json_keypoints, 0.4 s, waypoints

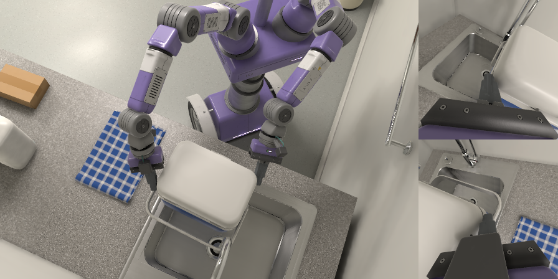R 476 -608 364, 61 -4 -79, -24 -96 -13, 0. L 575 -304 357, 63 -47 -61, -50 -85 14, 0. Camera 766 -605 1488, -30 17 -94, 37 93 5
{"right": {"points": [403.5, -602.7, 459.1, 478.7, -597.9, 365.2, 474.0, -617.1, 362.5]}, "left": {"points": [498.9, -247.4, 430.8, 570.0, -312.6, 358.8, 580.0, -295.5, 355.9]}}

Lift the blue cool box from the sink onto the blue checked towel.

{"right": {"points": [318.6, -644.0, 463.7, 395.7, -642.3, 371.2, 389.8, -661.3, 368.1]}, "left": {"points": [434.5, -310.1, 437.6, 498.0, -385.1, 368.0, 510.0, -369.2, 364.7]}}
